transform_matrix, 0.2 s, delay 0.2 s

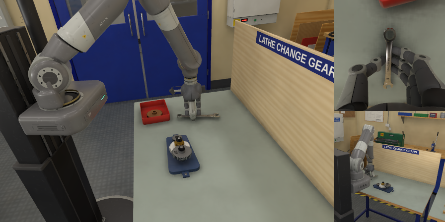R 504 312 24, 3 2 -100, -4 100 2, 13, tips 0 -21 175, 30 15 178, 0 15 178, -30 16 178. Base. Camera 544 -642 619, -15 85 -51, 99 12 -9
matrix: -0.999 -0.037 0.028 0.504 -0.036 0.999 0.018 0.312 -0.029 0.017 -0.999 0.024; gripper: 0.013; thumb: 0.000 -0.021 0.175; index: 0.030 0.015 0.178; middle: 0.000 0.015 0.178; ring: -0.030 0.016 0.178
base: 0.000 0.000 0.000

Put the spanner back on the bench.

matrix: -0.999 -0.036 0.029 0.504 -0.036 0.999 0.019 0.312 -0.030 0.018 -0.999 0.024; gripper: 0.021; thumb: 0.000 -0.025 0.175; index: 0.030 0.019 0.178; middle: 0.000 0.020 0.178; ring: -0.030 0.020 0.178
base: 0.000 0.000 -0.001
